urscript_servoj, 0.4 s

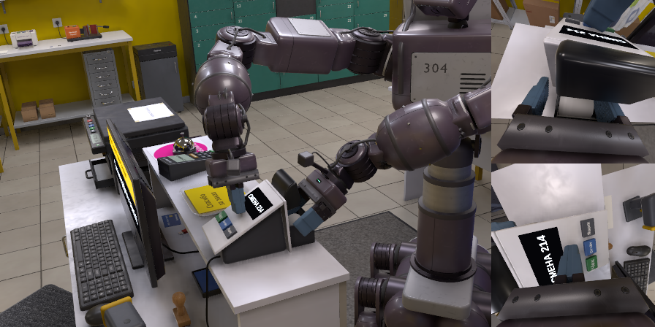R joints 88 69 -93 80 -71 61 -18, 694 -351 99, 18 18 -97, 67 -74 -1, 0. L joints 99 12 -101 75 37 -27 81, 633 -252 57, 54 -62 -57, -75 -66 1, 75. Torso joints 274. Camera 1548 103 585, -83 -42 -38, -42 91 -8
servoj([1.5425, 1.1998, -1.6159, 1.3879, -1.2450, 1.0622, -0.3098]) # right
rq_move(255) # right
servoj([1.7280, 0.2011, -1.7596, 1.3097, 0.6377, -0.4787, 1.4186]) # left
rq_move(50) # left
set_torso([0.274])

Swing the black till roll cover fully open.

servoj([1.5117, 1.1832, -1.6274, 1.3808, -1.2574, 1.0253, -0.3142]) # right
servoj([1.5055, 0.2725, -1.5490, 1.4166, 0.1493, -0.5755, 1.5521]) # left
rq_move(52) # left
set_torso([0.272])
